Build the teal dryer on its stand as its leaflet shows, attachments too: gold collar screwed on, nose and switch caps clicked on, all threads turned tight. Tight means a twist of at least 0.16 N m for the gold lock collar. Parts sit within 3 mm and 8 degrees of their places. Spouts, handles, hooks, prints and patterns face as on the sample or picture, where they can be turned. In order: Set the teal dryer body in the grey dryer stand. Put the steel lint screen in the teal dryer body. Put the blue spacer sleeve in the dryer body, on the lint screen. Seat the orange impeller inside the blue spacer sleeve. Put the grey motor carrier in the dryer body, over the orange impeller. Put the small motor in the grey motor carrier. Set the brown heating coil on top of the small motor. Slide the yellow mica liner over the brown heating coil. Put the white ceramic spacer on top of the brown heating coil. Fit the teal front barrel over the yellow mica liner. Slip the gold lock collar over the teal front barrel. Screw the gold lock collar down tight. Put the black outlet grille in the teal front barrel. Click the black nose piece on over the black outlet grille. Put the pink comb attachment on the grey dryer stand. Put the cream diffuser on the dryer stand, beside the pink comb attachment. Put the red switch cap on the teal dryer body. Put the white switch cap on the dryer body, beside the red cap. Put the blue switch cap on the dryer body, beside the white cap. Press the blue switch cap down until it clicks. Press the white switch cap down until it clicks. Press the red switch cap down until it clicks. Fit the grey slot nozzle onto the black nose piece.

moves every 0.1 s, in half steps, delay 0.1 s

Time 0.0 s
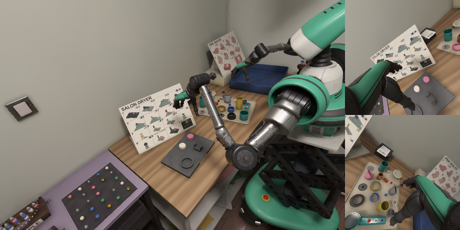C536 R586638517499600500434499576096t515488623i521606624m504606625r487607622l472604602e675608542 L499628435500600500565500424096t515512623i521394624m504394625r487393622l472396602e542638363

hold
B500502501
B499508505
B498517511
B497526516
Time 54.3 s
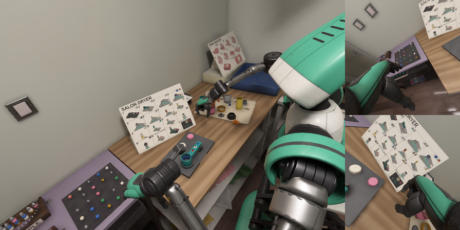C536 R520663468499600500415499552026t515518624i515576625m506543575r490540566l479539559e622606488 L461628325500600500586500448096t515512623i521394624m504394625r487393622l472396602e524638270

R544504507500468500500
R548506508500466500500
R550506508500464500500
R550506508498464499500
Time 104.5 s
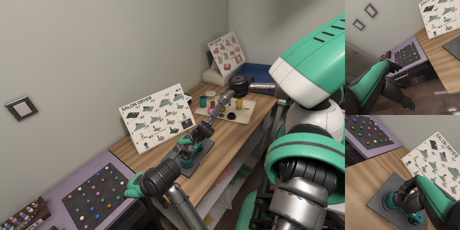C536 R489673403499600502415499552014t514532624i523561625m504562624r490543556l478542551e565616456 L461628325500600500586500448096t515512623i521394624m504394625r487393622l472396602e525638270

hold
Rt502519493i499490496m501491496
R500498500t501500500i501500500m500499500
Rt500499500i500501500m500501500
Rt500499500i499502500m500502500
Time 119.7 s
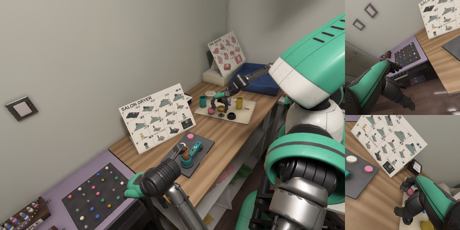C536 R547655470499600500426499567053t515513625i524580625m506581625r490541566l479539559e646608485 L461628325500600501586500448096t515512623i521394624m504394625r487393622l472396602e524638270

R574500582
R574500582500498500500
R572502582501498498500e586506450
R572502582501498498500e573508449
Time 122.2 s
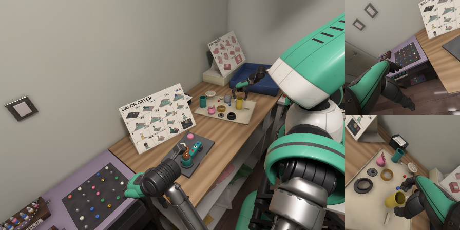C536 R588674517499600500422500563053t515513625i524580625m506581625r490541566l479539559e681609463 L461628325500600500586500448096t515512623i521394624m504394625r487393622l472396602e524639270

R500502500
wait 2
R500502500t500506500i500495500m500495500
hold
R502502501i500495500m500495500
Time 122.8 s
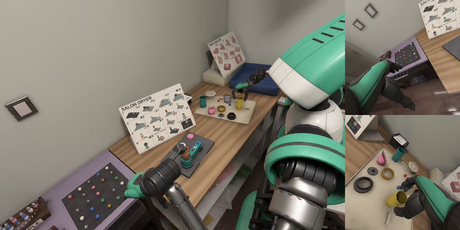C536 R588675517499600500422499563051t515513625i524579625m506580625r490541566l479539559e681609463 L461628325500600500586500448096t515512623i521394624m504394625r487393622l472396602e524639270

Rt500505500i500495500m500495500
Rt500504500i500495500m500495500
Rt500504500i500495500m500495500
Rt500501500i500499500m500499500
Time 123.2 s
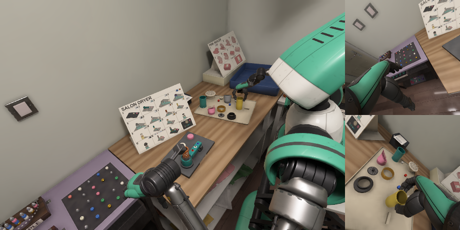C536 R588675517499600500422499563039t515519625i524573625m506573625r490541566l479539559e681609463 L461628325500600500586500448096t515512623i521394624m504394625r487393622l472396602e524639270

Rt501506499i499498500m500499500r500500499
Rt501511498i499496499m500497499r500500497l500501498
Rt501513497i499494498m500495498l501500497
Rr500500497l501501497
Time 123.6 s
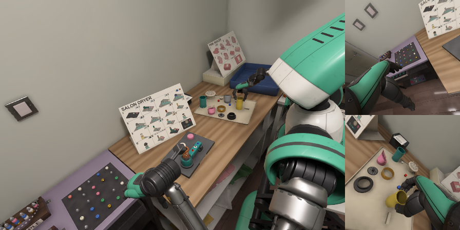C536 R588675517499600500422499563037t515521625i524573626m506573625r490541564l479539558e681609463 L461628325500600500586500448096t515512623i521394624m504394625r487393622l472396602e524639270

Rt501512498i499492499m500494499r500500497l501501497
R500496500i499493499m500494499
R500486500r500500497l500500498e503508497
R497472497t500513498r500500497l500500498
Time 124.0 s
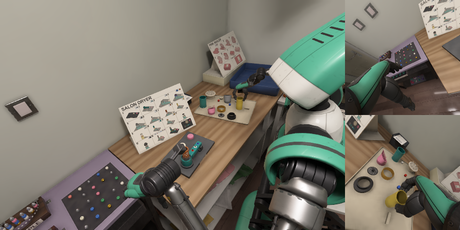C536 R588674517499600500422499563036t515521624i524572625m506572625r490541561l479540555e681609463 L461628325500600500586500448096t515512623i521394624m504394625r487393622l472396602e524639270

R487460486
R475452472r500501497l500501498
R456450450500498500500
R439452432
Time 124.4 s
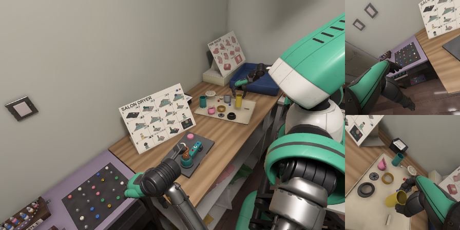C536 R583664511499600500422499562036t515521625i524572625m506572625r490541558l479541552e681610463 L461628325500600500586500448096t515512623i521394624m504394625r487393622l472396602e524639270

R431460421500498500500m500494498r499501498l500501499
R430468419500496500500
R430472419500496500500
R428474420
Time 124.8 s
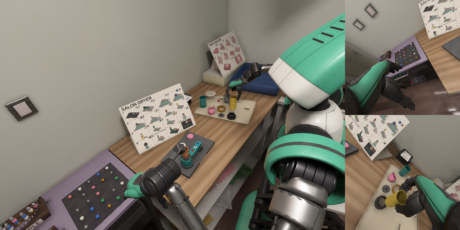C536 R568657493499600501421499561036t515521625i524572625m506572625r490542556l478542551e673609471 L461628325500600500586500448096t515512623i521394624m504394625r487393622l472396602e524639270

R428478418500496500500
R428478418
R428476418500496500500
R428476418e397492545
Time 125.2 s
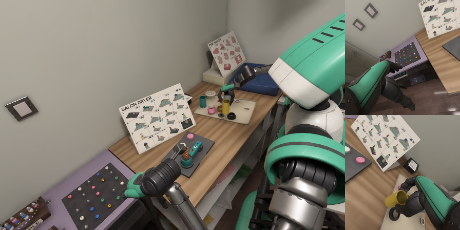C536 R554652478499600501419499559036t515521625i524572625m506572625r490542556l478542551e661608479 L461628325500600500586500448096t515512623i521394624m504394625r487393622l472396602e524639270

R428476418500498500500e387482536
R428476418500496500500e380478525
R428478418
R428478418
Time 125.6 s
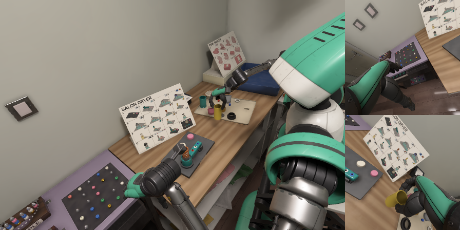C536 R536647458500600501418499557036t515521625i524572625m506572625r490542556l478542551e630605488 L461628325500600500586500448096t515512623i521394624m504394625r487393622l472396602e524639270

R426474418499496502500
R429476416e384478483
R431476417500496500500e386474471
R429476416e388478461
